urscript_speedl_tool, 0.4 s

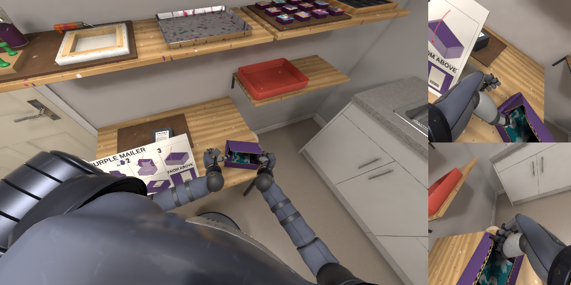R 237 673 351, -30 50 81, 95 26 19, 0, tips 16 38 124, 22 52 125, 5 53 125, -12 50 121, -28 51 109. L 27 646 338, 57 55 61, 82 -30 -50, 80, tips 15 1 124, 21 -94 125, 4 -94 125, -13 -95 121, -28 -96 107. Base. Head 22 58. Camera 796, 0 85 53, 100 0 0

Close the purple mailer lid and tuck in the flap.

speedl(in_tool([0.000, 0.000, 0.000, 0.00, 0.00, 0.00]), a=5) # right
rq_move(255) # right
set_thumb([0.000, 0.000, 0.000]) # right
set_index([0.000, 0.000, 0.000]) # right
set_middle([0.000, 0.000, 0.000]) # right
set_ring([0.000, 0.000, 0.000]) # right
set_little([0.000, 0.000, 0.000]) # right
speedl(in_tool([0.133, -0.045, 0.027, -0.52, -0.46, 0.18]), a=5) # left
rq_move(44) # left
set_thumb([0.000, 0.000, 0.000]) # left
set_index([0.000, 0.000, 0.000]) # left
set_middle([0.000, 0.000, 0.000]) # left
set_ring([0.000, 0.000, 0.000]) # left
set_little([0.000, 0.000, 0.000]) # left
set_base([0.000, 0.000, 0.000])
set_head([0.00, 0.00])
